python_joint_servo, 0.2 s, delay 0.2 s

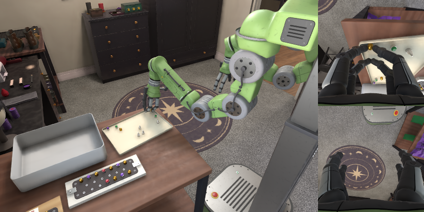R joints -11 -53 93 79 105 165 26, 362 -142 61, 0 0 -100, 0 100 0, 126, tips 18 -74 147, 18 74 147, -18 74 147, -18 -74 147. L joints 7 3 41 77 99 154 87, 525 313 28, 6 26 -97, -97 24 0, 9, tips 19 10 146, 18 -15 146, -18 -6 146, -18 7 146. Torso joints 621. Base. Camera -209 836 705, 63 -51 -59, -65 -76 -4
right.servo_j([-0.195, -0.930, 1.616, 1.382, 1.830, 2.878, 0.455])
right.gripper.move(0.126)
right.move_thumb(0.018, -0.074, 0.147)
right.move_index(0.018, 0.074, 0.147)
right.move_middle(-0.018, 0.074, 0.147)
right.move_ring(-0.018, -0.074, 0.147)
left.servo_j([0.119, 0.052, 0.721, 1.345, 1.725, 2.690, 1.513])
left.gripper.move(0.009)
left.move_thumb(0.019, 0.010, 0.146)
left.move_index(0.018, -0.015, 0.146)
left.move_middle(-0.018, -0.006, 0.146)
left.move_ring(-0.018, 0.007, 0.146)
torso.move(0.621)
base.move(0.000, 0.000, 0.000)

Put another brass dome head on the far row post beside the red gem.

right.servo_j([-0.196, -0.931, 1.616, 1.383, 1.829, 2.878, 0.455])
left.servo_j([0.200, -0.040, 0.928, 1.286, 1.629, 2.803, 1.322])
left.gripper.move(0.000)
left.move_thumb(0.019, 0.005, 0.144)
left.move_index(0.018, -0.006, 0.143)
left.move_middle(-0.018, 0.002, 0.143)
left.move_ring(-0.018, 0.000, 0.143)
